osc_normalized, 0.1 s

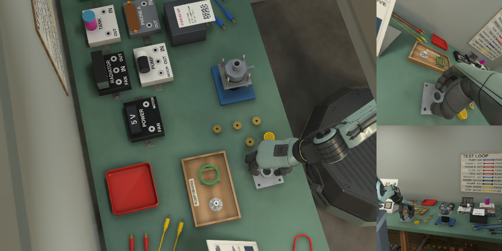R 600 -77 25, 0 0 -100, 71 -70 0, 40, tips 19 27 148, 31 86 150, 8 85 150, -13 49 76. Base. Camera 1051 163 1591, -20 -29 -94, -83 56 1

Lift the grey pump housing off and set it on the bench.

[0.000, 0.000, 0.000, 0.000, 0.000, 0.000, 0.31, 0.000, 0.000, 0.000, 0.000, 0.000, 0.000, 0.000, 0.000, 0.000, 0.000, 0.000, 0.000, 0.000, 0.000, 0.000]
